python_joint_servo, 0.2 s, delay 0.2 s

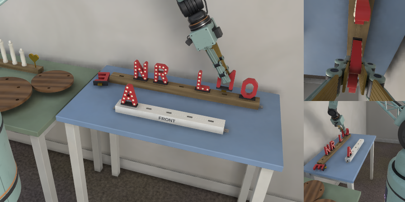R joints 36 55 90 -62 29 -70, 733 -689 877, 0 -53 -85, 100 -3 2, 18. Torso joints 161. Camera -467 -734 1495, 80 25 -54, 31 -95 3
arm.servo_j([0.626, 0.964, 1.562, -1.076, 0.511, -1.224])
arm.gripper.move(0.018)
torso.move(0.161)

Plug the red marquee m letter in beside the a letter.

arm.servo_j([0.608, 0.916, 1.610, -0.868, 0.607, -0.836])
arm.gripper.move(0.000)
